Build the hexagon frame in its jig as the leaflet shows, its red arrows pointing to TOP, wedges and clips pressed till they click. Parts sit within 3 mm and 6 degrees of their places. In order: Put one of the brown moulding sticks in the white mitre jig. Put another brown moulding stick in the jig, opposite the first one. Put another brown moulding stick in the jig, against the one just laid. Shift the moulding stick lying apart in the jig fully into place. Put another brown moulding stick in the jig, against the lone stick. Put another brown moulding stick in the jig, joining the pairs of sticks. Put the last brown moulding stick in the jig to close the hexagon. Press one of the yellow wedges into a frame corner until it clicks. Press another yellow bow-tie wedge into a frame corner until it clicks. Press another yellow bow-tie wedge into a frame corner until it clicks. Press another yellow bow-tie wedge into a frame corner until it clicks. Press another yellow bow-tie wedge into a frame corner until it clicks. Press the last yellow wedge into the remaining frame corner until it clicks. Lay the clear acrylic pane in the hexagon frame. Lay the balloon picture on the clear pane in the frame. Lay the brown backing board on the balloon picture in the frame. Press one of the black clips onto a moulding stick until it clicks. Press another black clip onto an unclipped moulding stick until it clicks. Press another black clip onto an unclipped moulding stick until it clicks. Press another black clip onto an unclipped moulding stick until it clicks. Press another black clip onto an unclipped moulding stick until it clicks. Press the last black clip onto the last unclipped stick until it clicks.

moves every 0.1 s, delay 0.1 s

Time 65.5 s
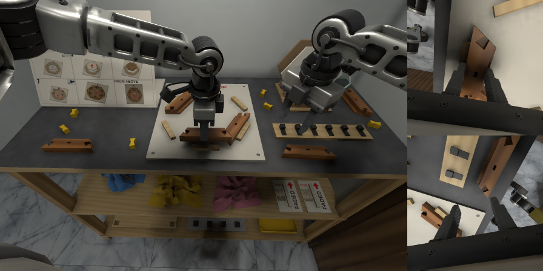C548 R561585338500600500552500414052e602535279 L505597342500600500503500600033e439519322

L500506501
L500505502
L500505501
L500505500
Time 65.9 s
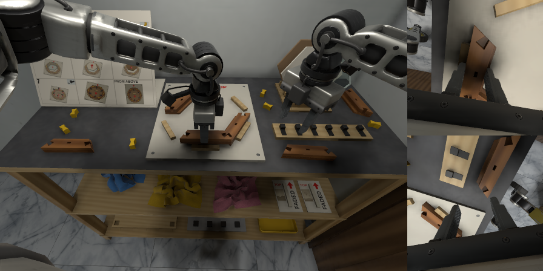C548 R561585338500600500552500414052e602535279 L505599342500600500503500600033e440520323

L500505500
L500506500
L500506500
hold
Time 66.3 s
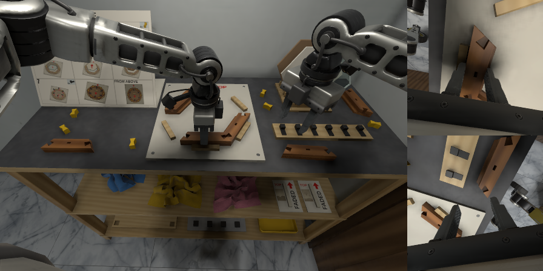C548 R561585338500600500552500414052e602535279 L505602342500600500503500600033e440521323

hold
hold
L500501500500500500513
hold
hold
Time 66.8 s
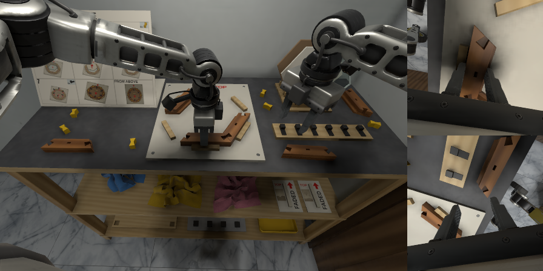C548 R561585338500600500552501414052e602535279 L505603342500600501503499600041e440522323

hold
L500497500
L500492500
L500485501500499500500
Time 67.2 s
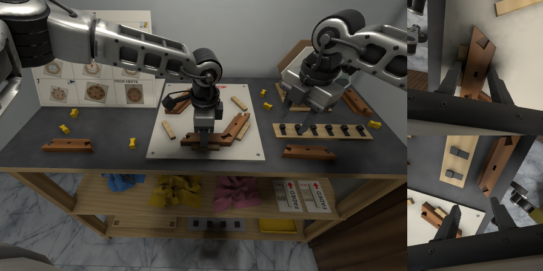C548 R561585338500600500552500414052e602535279 L504602342500600500503500600046e440522323

L499478502500498500500
L496478507500494500506
L493483514500488500500
L491490521500484500500
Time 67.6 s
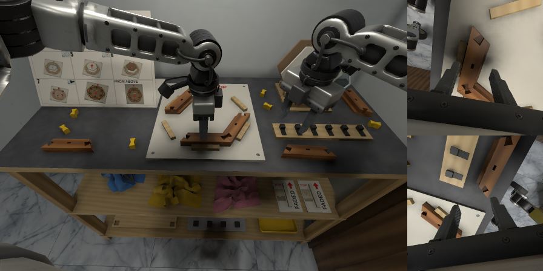C548 R561585338500600500552501414052e602535279 L504594344500600501499499600052e438518322

L489496526500483500500
L487500528500482500500
L487501528500482500500
L487500528500482500500
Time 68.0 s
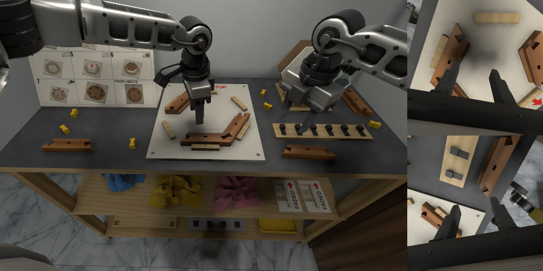C548 R561585338500600500552501414052e602535279 L498592356500600500470500595052e437518322

L487500528500482500500
L487500528500482500500
L487500528500483500500
L487500528500483500500
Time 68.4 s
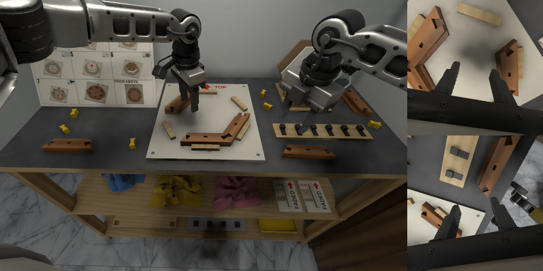C548 R561585338500600500552501414052e602535279 L493592369500600500445500583052e439520323

L487500528500482500500
L488500528501482500500
L489500527501482501500
L491500521500485501500
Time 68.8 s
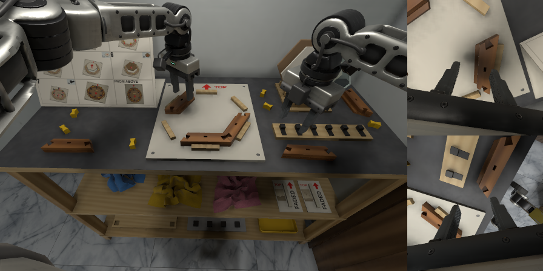C548 R561585338500600500552501414052e602535279 L488592379500600500427501568052e445523323

L494500514500489500500
L496500508501493500500
hold
L500500501
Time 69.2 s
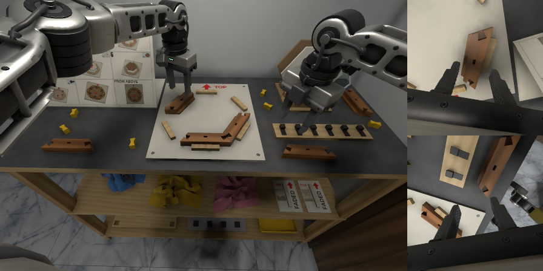C548 R561585338500600500552500414052e602535279 L485592386500600500415500553052e451526324

hold
L500500500500500500500
L500507500
L500520500
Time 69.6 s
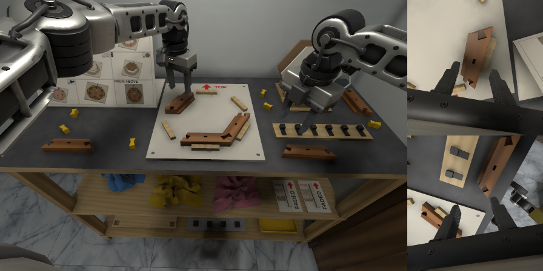C548 R561585338500600500552501414052e602535279 L485592386500600500415500553052e451526324

R500500500 L501526499
L500521500
L500513500
L500508500
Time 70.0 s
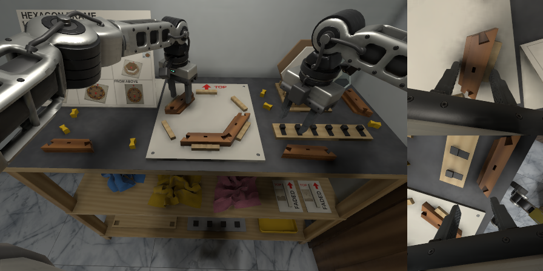C548 R561585338500600500552500414052e602535279 L485601386500600500415500553052e453531324

L500504500
hold
L500500500500500500460
L500500500500500500460
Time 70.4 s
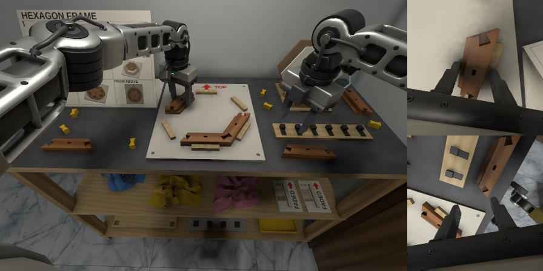C548 R561585338500600500552501414052e602535279 L485603386500600500415500553052e453533323

L500500500500500500460
L500500500500500500490
L500499500500500500490
L500496500500500500490
L500491500
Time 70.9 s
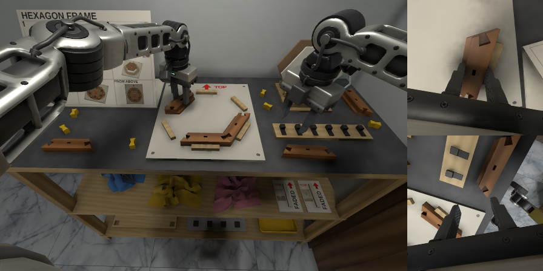C548 R561585338500600500552500414052e602535279 L485603386500600500415500553033e453532323

L499486499
L498483498
L496488495
L495495493
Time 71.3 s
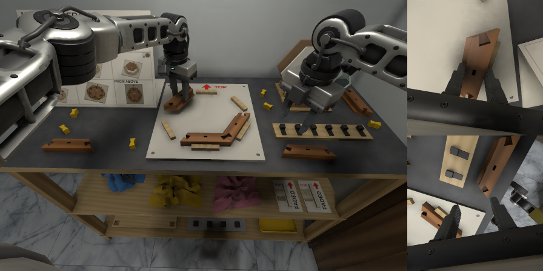C548 R561585338500600500552500414052e602535279 L485597386500600500415500553033e451529324

L496499495
L499499498
hold
hold
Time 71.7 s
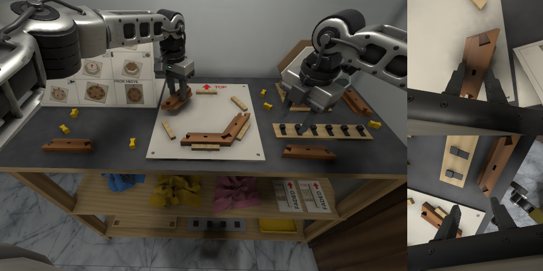C548 R561585338500600500552501414052e602535279 L483596384500600500415500553033e446527324

hold
L499501500
L499503500
L499505500
L500505500
L500505500
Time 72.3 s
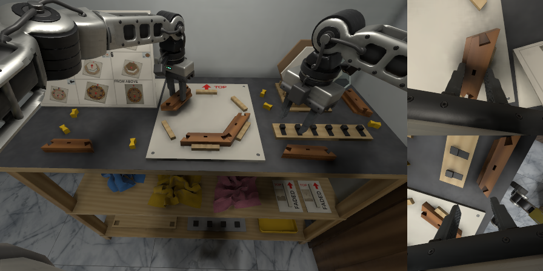C548 R561585338500600500552500414052e602535279 L483597384500600500415500553033e446528324

L501505499
L501505499
L501505500
L500505500
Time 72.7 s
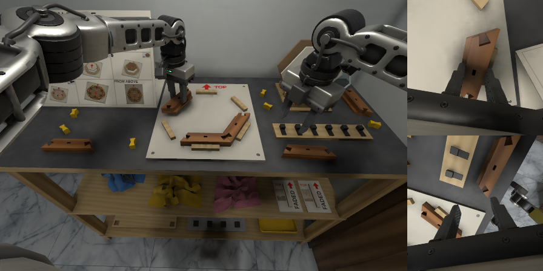C548 R561585338500600500552500414052e602535279 L483599384500600500415500553033e446529324

L500506500
L500506500
L500506500
L500504500
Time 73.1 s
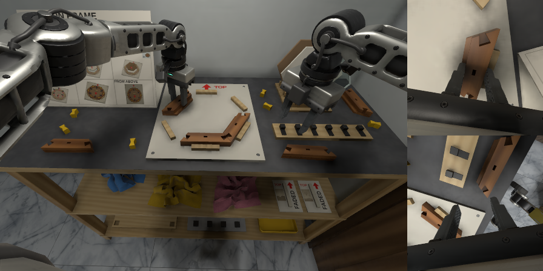C548 R561585338500600500552501414052e602535279 L483602384500600500415500553033e447530324

hold
hold
L500501500500500500513
hold
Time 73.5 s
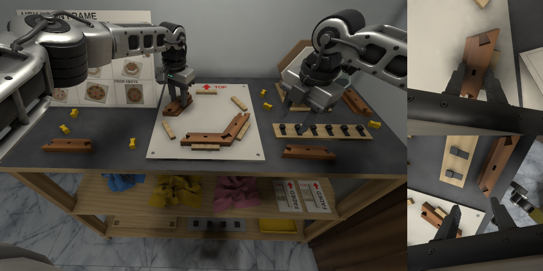C548 R561585338500600501552501414052e602535279 L483603384500600500415500553033e447531324

hold
hold
L500499500
L500495500
L500489500500499500500e499489501
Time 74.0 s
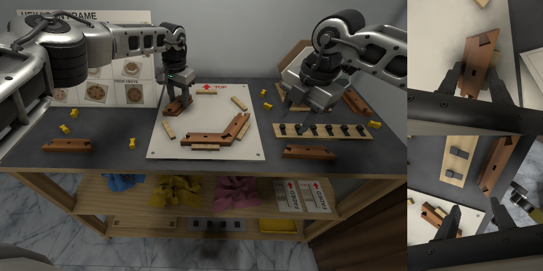C548 R561585338500600500552500414052e602535279 L483603384500600500415500553046e447531324

L500479497500498500500e493483499
L500471492500496500506
L499468480500492500500
L499470467500487500500
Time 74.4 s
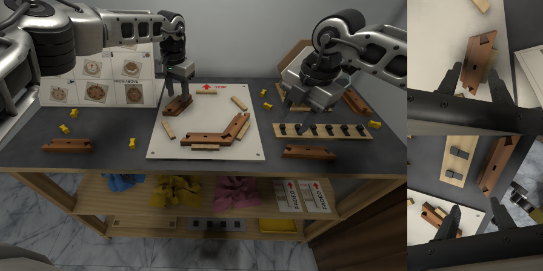C548 R561585338500600500552501414052e602535279 L483594382500600500414500550053e444524323

L499479457500484500500
L499488452499484500500
L499495451499484500500
L499499455499484500500e478487489
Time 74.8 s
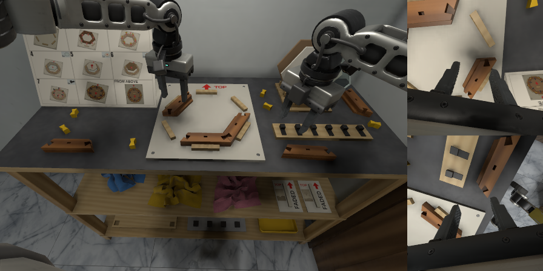C548 R561585338500600500552501414052e602535279 L483585365500600501405500531052e429514319

L499501466499487500500
L500501479499490500500
L500501491
hold
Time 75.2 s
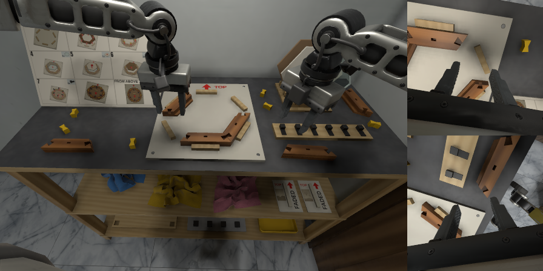C548 R561585338500600500552500414052e602535279 L482584350500600500401500511052e422510316

hold
L500500500500500500500 B500500499
B500500490
B500500474
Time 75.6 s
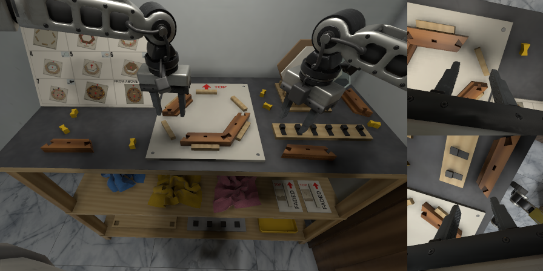C548 R561585338500600500552500414052e602535279 L482584349500600500400500510052e421510315

R501500499 L501500500 B500500456
R502500499 B500500444
L501500500 B500500439
L501500500 B500500440
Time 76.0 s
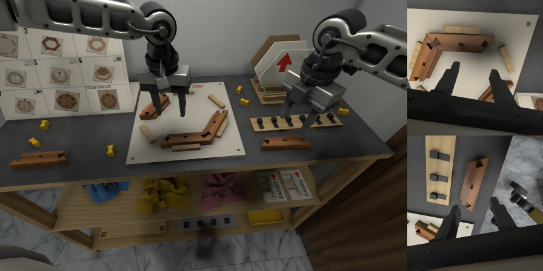C548 R561585338500600500552500414052e601535281 L482584349500600500400500510052e419510314

B500500447
B500500461
L499500500 B500500479
L498500500 B504500494
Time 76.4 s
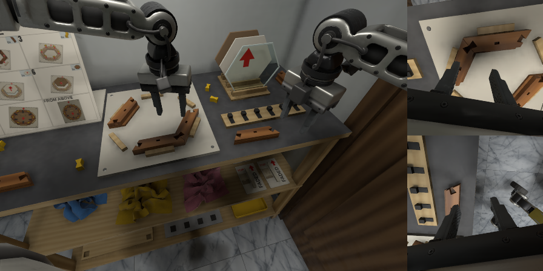C548 R561585338500600501552501414052e602535280 L482584349500600500400500510052e421510315

R498500501 B517500501
B533500501
R501502503499500500500 B544500500
B548500499
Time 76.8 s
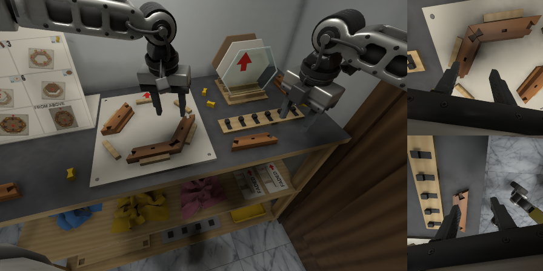C548 R561584338500600501552501414052e603535280 L482584349500600500401500510052e422510316

L499500499 B542500500
B529500500
B512500500
B501500505
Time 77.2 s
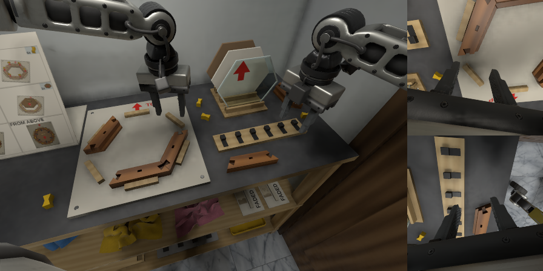C548 R561585338500600500552500414052e602535278 L482585349500600500400500510052e421510314

B497500515
L500500500 B499500526
R499501501 L499501501 B500500536
B501500545
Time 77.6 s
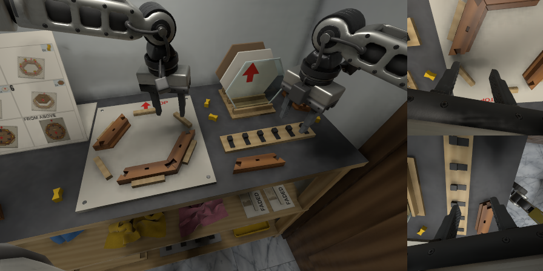C548 R561585338500600500552500414052e603535278 L482584349500600500400500510052e422510317

R499500500 B501500553
B501500561
B500500567
L499500500 B500500572
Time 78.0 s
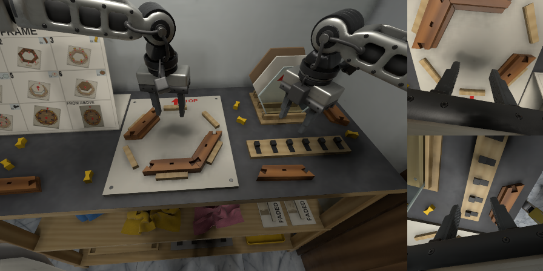C548 R561585338500600500552500414052e603535277 L482585349500600500400500510052e423510318

R499499500 B501500575
B501500578
L500500500 B501500578
B500500577
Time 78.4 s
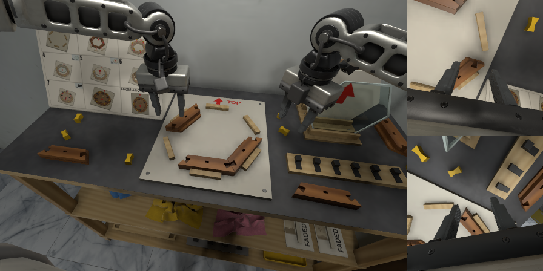C548 R560585338500600500552500414052e603535276 L482585349500600500400500510052e424510318

B500500574
B500500570
B501500565
B501500559
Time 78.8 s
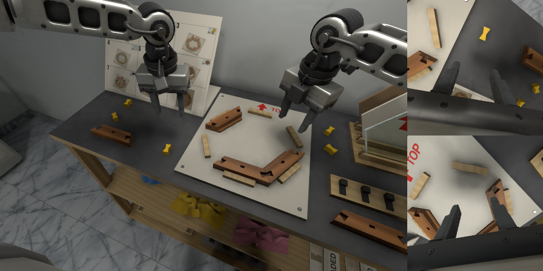C548 R560585338500600500552500414052e603535277 L482584349500600500400500510052e423510317

B500500551
R501500500 L501500500 B500500542
R501500499 B500500532
B500500522
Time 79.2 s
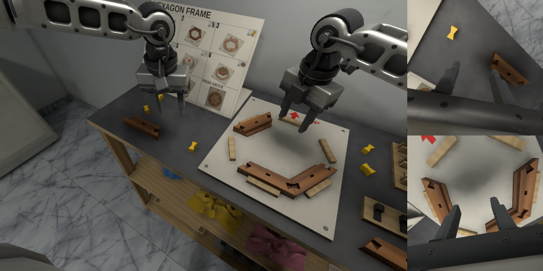C548 R561584338500600500552500414052e603535278 L482584349500600500400500510052e422510317

L501500500 B500500512
R501500499 L501500500
hold
hold
